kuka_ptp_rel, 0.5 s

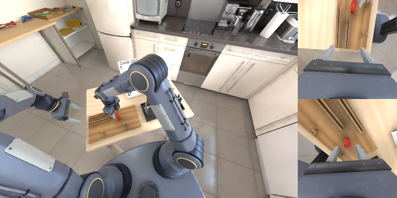R joints -43 53 -8 90 -12 51 -9, 430 75 855, 0 0 -100, 81 -58 0, 55. L joints -9 26 -32 96 15 63 62, 450 278 923, -1 -35 -94, -100 1 1, 85. Torso joints 470. Base. Camera 42 -23 1474, 55 -20 -81, -34 -94 0

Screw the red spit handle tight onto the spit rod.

R: PTP_REL {A1 0.83, A2 2.76, A3 -0.22, A4 1.08, A5 -0.41, A6 -3.97, A7 0.21}
